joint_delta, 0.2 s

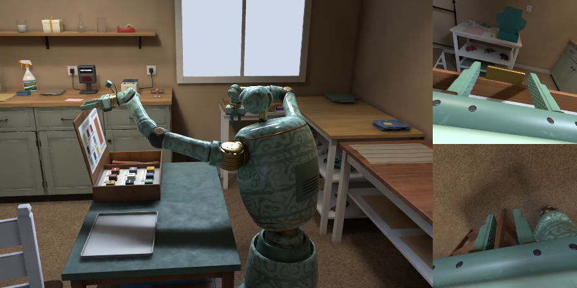R joints 144 44 -115 95 -111 111 -111, 584 -282 169, 9 -15 -99, -87 -50 -1, 30. L joints 120 39 -67 53 36 -86 80, 772 553 396, 61 77 -18, 78 -62 -1, 78. Torso joints 143. Base. Camera -907 1364 834, 67 -67 -33, -70 -71 1

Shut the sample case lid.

L502495497478492524490500 B500500500
